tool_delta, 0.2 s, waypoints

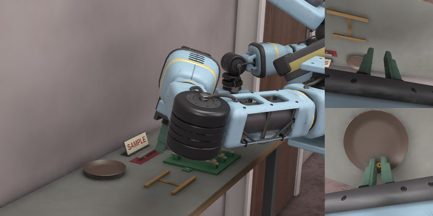R 246 549 1781, 0 100 0, -98 0 -20, 11. L 15 429 1199, -27 96 11, -50 -4 -86, 24. Base. Camera 570, 1 27 96, 100 -3 0

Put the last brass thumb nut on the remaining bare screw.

R503501477499499497490 L500500500 B500500500
